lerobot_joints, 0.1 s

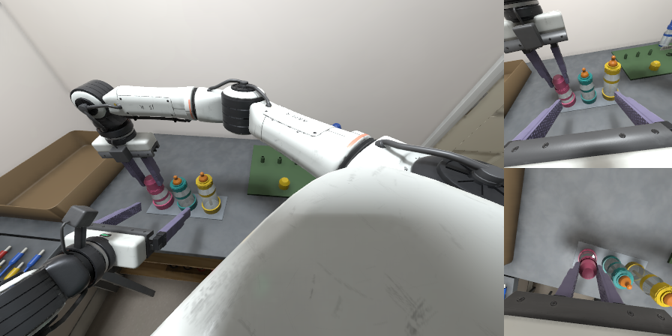R joints 87 12 -84 55 -95 93 -92, 589 -95 123, 0 0 -100, -70 -71 0, 39. L joints 77 35 -97 122 -150 43 -123, 457 -65 134, 48 -66 -57, -81 -59 0, 128. Torso joints 378. Base. Head -47 45. Camera 125 -59 529, 48 -51 -71, -73 -68 0
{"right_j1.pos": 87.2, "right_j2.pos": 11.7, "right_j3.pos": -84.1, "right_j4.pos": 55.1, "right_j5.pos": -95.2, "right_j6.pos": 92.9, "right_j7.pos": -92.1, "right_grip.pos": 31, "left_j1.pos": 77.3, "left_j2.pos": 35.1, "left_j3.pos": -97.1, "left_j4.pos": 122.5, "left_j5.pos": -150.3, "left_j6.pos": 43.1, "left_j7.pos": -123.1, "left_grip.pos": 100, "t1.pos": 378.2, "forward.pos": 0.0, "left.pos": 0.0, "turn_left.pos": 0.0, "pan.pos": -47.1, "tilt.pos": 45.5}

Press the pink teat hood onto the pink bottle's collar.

{"right_j1.pos": 87.1, "right_j2.pos": 11.7, "right_j3.pos": -84.2, "right_j4.pos": 55.0, "right_j5.pos": -95.2, "right_j6.pos": 92.8, "right_j7.pos": -92.1, "right_grip.pos": 23, "left_j1.pos": 77.3, "left_j2.pos": 35.1, "left_j3.pos": -97.1, "left_j4.pos": 122.4, "left_j5.pos": -150.3, "left_j6.pos": 43.0, "left_j7.pos": -123.1, "left_grip.pos": 100, "t1.pos": 378.2, "forward.pos": -0.2, "left.pos": 0.0, "turn_left.pos": 0.0, "pan.pos": -47.0, "tilt.pos": 45.4}
